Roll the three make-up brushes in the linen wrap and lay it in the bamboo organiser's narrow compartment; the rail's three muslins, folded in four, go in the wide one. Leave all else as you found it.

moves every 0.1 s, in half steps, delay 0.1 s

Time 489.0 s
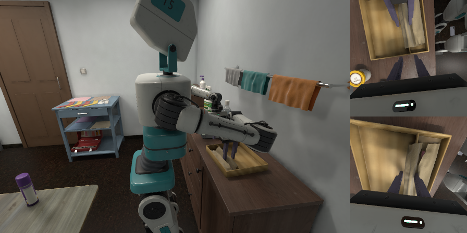C520 R578643449499600510402501480040e572566367 L570630485504596471402498480039e512556554

R508472485504500500500 L511500473
R506478479506500501500 L511502469502500500500
R507484475506500503500 L512504465
R507488471506500503500 L510504465502500500500
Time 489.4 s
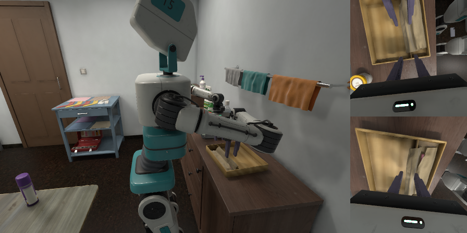C520 R579637445499599514402501480040e573564360 L572631479504596472402498480039e518557551

R508494469506500501500 L510506465
R508500467506500501500 L510508465502500500500
R510502467506500501500 L510512467502500500500
R510502469504500500500 L509516471
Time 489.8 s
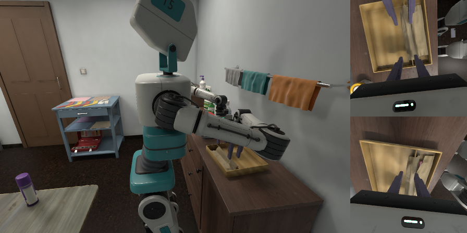C520 R581636438498598518402502480040e571564350 L574632471503596474402498480039e525559546

R504504478504500500500 L504514478
R502504486 L503510488502500500500
R501502492 L503506494
L500502498
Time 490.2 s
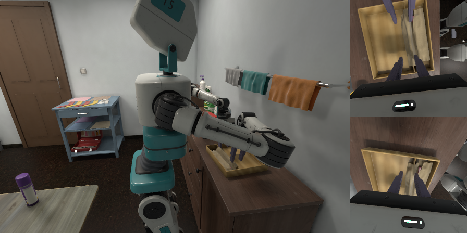C520 R582637433498598521402502480040e570565346 L575635467503597475402498480039e528561543

hold
hold
R497502508504500502500 L498506498496500500500
R496502516508500503500 L494512497494500499500
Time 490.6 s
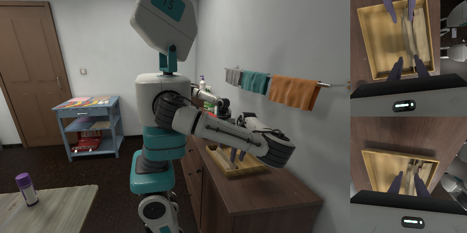C520 R582637433498598521402502480040e570565346 L575635467503597474402498480039e528561543

R496504518510500501500 L494516497494500499500
R496506516510500499500 L494518497494500497500
R495514511510500501500 L494522497496500500500
R495518506508500501500 L496522500
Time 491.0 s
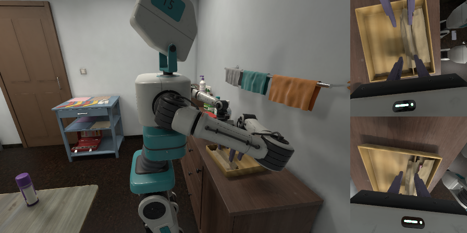C520 R581638437497596528402502480040e569568344 L574639466504595470402498480039e525564545

R500518502 L500518500
R500514500 L500512500
R500508500
hold
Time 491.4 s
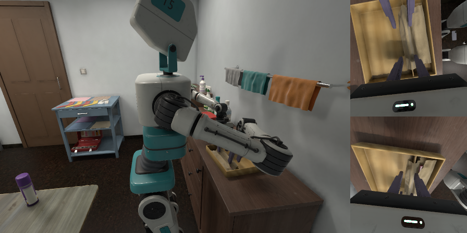C520 R581642437496595531402502480040e568570344 L573643466504595470402497480039e525565544

hold
hold
R498500500 L500500500
R498504500 L500504500
R498508500 L498506500
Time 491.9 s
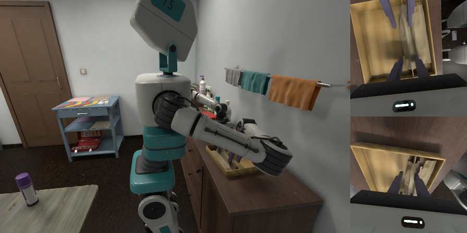C520 R580642437496595531402503480040e568570344 L573643466504595470402497480039e525565544

R496508500 L496508498
R494508499 L496508498
R494508497 L494506499
R494508497 L494506499
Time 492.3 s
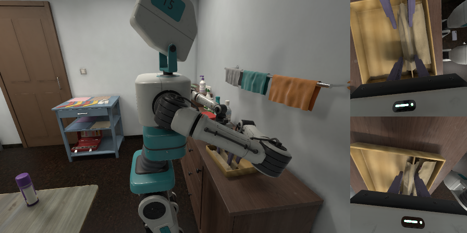C520 R579644437496595531402503480040e567571343 L573644466504595470402497480039e525566544

R492506499 L492506499
R490506499 L492504499
R492504499 L496502500
R494504499 L498502500
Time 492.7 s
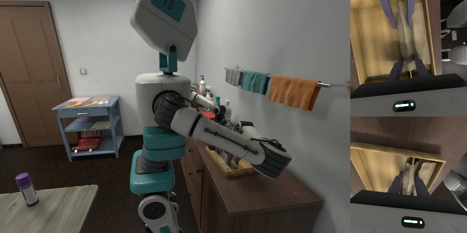C520 R578645437497595531402503480040e567571343 L571645465504595470402497480039e524566544

hold
hold
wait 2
R500502498499498508496 L502498500499502508497
R500500500498496516492 L502496500498506516494
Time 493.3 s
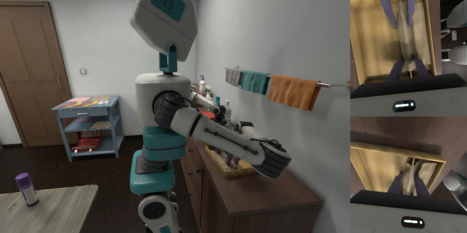C520 R578645437495595531402502480040e567571343 L571646465503595470402497480039e525566544

R502498500498494518500 L502496500498508520500
R500498500498494520493 L500494500498506520500
R496496500498494520500 L498494500498506522500
R492494499498492520500 L498496500496508522497
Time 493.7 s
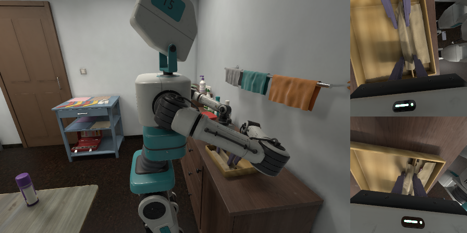C520 R578645437480594528404487476028e568572347 L571644466487594468403481485033e530566540

R496492500498494516500 L498498498496506516500
R500490500499496512500 L498498498499504512497
R500490500499498510500 L496498500501504512500
R500488500499498510500 L498496500499504510500
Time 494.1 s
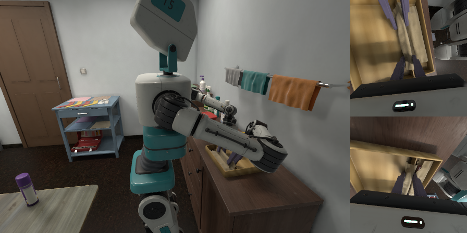C520 R577643437468591526407475472028e569571351 L571644465474591467405469490027e534567536

R502488500499496510500 L502488500499502510500
R500486500499496508500 L502478500499502510500
R498480500499496508500 L500472500499502506500
R498476500499498508500 L496472500500502504500e506484501
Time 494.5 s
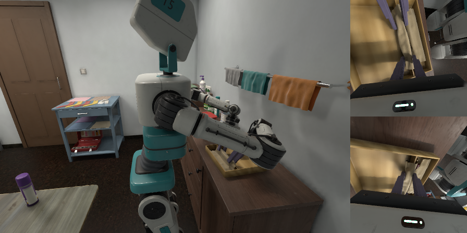C520 R577640437461589525410469470028e570570354 L571640465466588467408462492027e536566534

R494478499500500502500 L492476499500500498500e499482510
R490484497500502496500 L490482497501498494500
R488490497501502494500 L490488499501498494500
R490494499500502496500 L492492497500498496500
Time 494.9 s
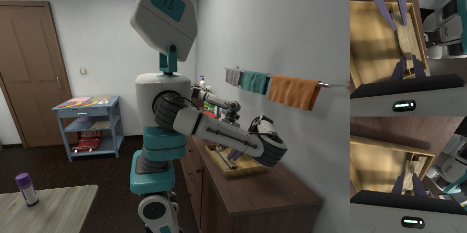C520 R575635436461589525410468470028e570569351 L569635465468589467407464492027e534563536

L496498500
L498500500
hold
hold
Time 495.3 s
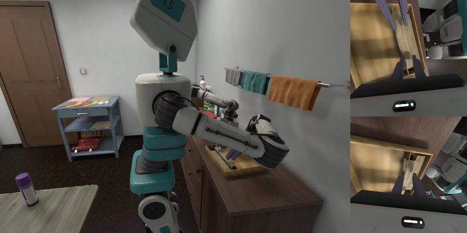C520 R574635436462589525409470471028e570569351 L568635465470589467407465491027e534563537

hold
hold
hold
hold
R502498500498500496500 L503498506502500498500
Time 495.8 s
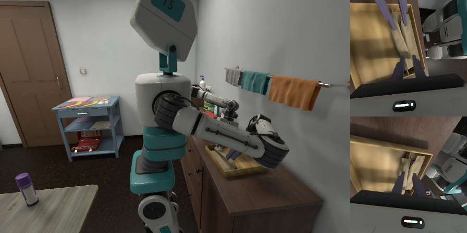C520 R574635436462589525409469471028e570569351 L568635465469589467407465491027e534563537

R504498500499502492504 L507496513504500496500
R506498501499504488500 L508496517505498494500
R506496501499504488506 L508498517507498495497
R506494503499504488500 L506502515507498495500
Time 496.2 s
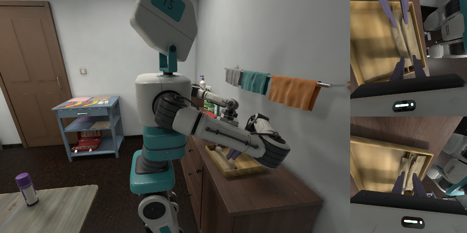C520 R575635436469592525407476473028e570567349 L569634467472591470406468489027e533561538

R508496501499504488508 L507508513507498495500
R508498501500504486500 L503512510505498494500
R506498501499504488500 L501514506505498494500
R504498500501502490500 L500514504
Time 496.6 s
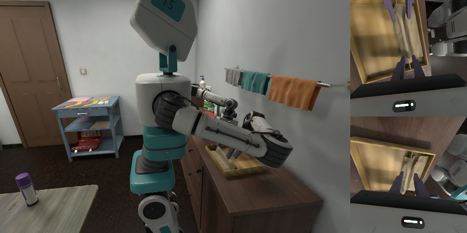C520 R577634437479594525404485476036e570566347 L570636470477594473405472487024e532561539

R504498500501502494500 L498512500
hold
hold
L500500500500500500476
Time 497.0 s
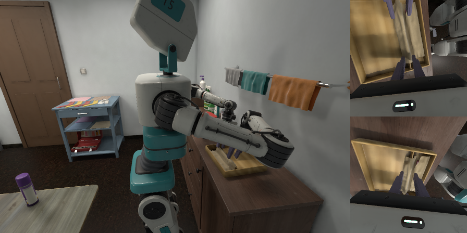C520 R577633437483595526403488477036e570566347 L570638470478594474405473486024e532562539

hold
hold
hold
hold
hold
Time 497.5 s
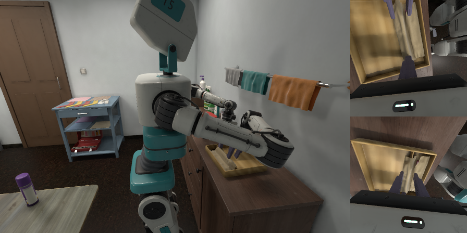C520 R577633437482595526403488477036e570566347 L570638470478594474405473486000e532562539

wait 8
R493500505496500498497e505490509 L499494506498500498510
R485500508495500493492 L501488512
R478500514493502491500 L500484516496500496500
R474502513491502493487 L500484520497498494516
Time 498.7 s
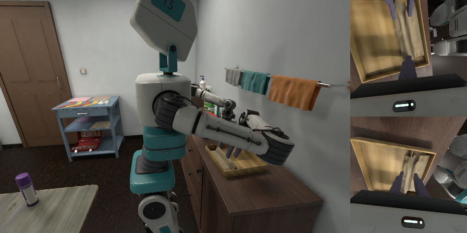C520 R575634438486596523403491478036e571564349 L570636472479594473404475486000e530561542

R474502513491500493500 L501486524497498494500
R474504513491502491495 L501488524497498494510
R474504513491502491500 L499490524
R472504513491500493496 L499492526498500498507
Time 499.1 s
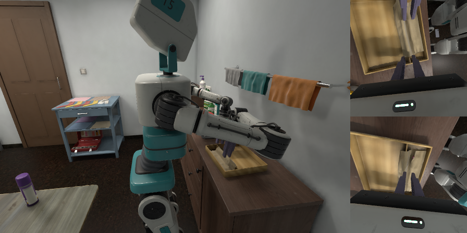C520 R569634441492598516402496480018e573563356 L570633477484594470403479485024e525559546

R472508513493500493500 L499494528498500498500
R477512511493502493500 L497496528500500498503
R483518508492502495500 L498496520500500498500
R489522505492500495500 L499498512
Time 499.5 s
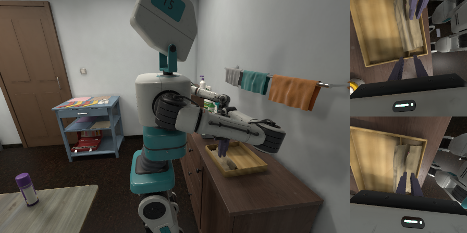C520 R564636444497599510402499480014e573564363 L570632483486594470403481486034e521558549

R494522501 L499500506
R498516502498500500500
L500500500
R500502500
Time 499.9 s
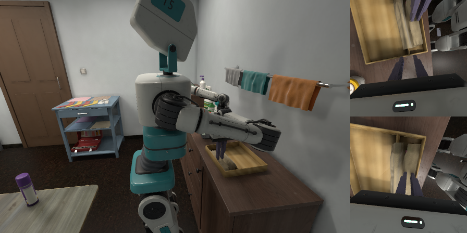C520 R563640444499600507402500480014e573565366 L570632484486594470403481486034e520558550

hold
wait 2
R500502500
R500504500
R500506500
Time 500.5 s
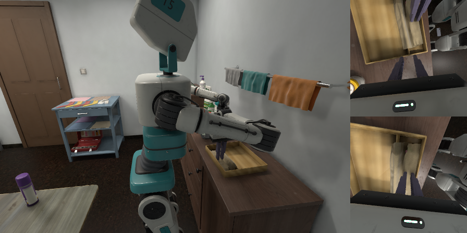C520 R563641444499600507402500480014e573565365 L570632484486594470403481486034e520558550

hold
R500504500
R500506500
R500506500
